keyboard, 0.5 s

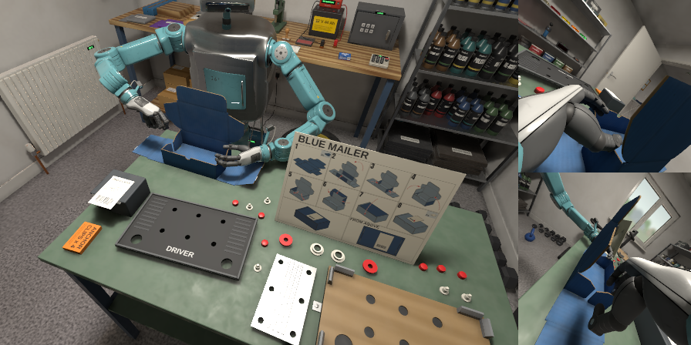R -334 631 837, 26 96 -10, 82 -27 -50, 25, tips 16 19 107, 16 75 107, 7 43 74. L -92 646 744, -94 12 33, 34 9 94, 49, tips 18 -16 124, 21 -78 125, 8 -83 125. Base. Camera 1540, 4 70 71, 100 -6 0

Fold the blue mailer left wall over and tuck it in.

R> a50 f8 w9 k13 e8 l15 x1 L> w1 z4 thumb 0 3 0 index 0 -1 0 middle 1 -2 0
